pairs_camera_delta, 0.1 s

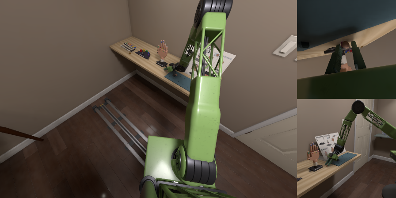R 186 -339 1113, -55 -14 83, -76 50 -42, 27. Base. Camera 725, 0 -58 -82

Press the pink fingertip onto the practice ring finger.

position x=+1 y=+0 z=+0 grip=-26 | base forward=+0 left=+0 turn_left=+0.0
